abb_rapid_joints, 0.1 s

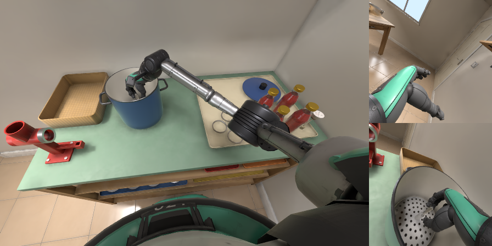R joints 56 5 -51 71 47 -63 -2, 564 102 116, -2 9 -100, 66 75 6, 28, tips 15 26 125, 24 68 125, 6 69 125, -10 40 66, -22 39 59. L joints -33 13 49 139 -15 -61 127, 277 613 255, 83 45 -32, 48 -88 -1, 96, tips 15 12 123, 21 -106 124, 4 -106 125, -13 -107 122, -28 -104 102. Torso joints 299. Base. Camera 104 -13 543, 56 -11 -82, -18 -98 1
T_ROB_R: MoveAbsJ [55.6,5.4,-51.3,71.2,47.2,-62.7,-1.9], vmax, fine, tool0;
T_ROB_R: g_MoveTo 27.9;
T_ROB_R: Set_thumb [15.1,25.6,124.5];
T_ROB_R: Set_index [23.7,68.4,125.3];
T_ROB_R: Set_middle [6.4,68.6,125.4];
T_ROB_R: Set_ring [-9.9,40.3,66.1];
T_ROB_R: Set_little [-21.5,39.3,59.1];
T_ROB_L: MoveAbsJ [-32.6,13.0,49.1,139.5,-15.3,-61.0,127.3], vmax, fine, tool0;
T_ROB_L: g_MoveTo 96.0;
T_ROB_L: Set_thumb [15.0,12.0,123.1];
T_ROB_L: Set_index [21.1,-105.7,124.2];
T_ROB_L: Set_middle [4.0,-106.2,125.3];
T_ROB_L: Set_ring [-12.6,-106.9,121.5];
T_ROB_L: Set_little [-28.1,-104.4,102.2];
Set_torso [298.7];
Set_base [0.0,0.0,0.0];

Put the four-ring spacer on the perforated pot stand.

T_ROB_R: MoveAbsJ [55.8,5.4,-51.3,71.3,47.2,-62.9,-1.8], vmax, fine, tool0;
T_ROB_R: g_MoveTo 29.2;
T_ROB_R: Set_thumb [15.0,23.0,124.5];
T_ROB_R: Set_index [23.9,70.7,125.3];
T_ROB_R: Set_middle [6.4,70.7,125.4];
T_ROB_R: Set_ring [-9.9,40.4,66.3];
T_ROB_R: Set_little [-20.9,39.5,58.4];
Set_base [0.0,0.1,0.0];
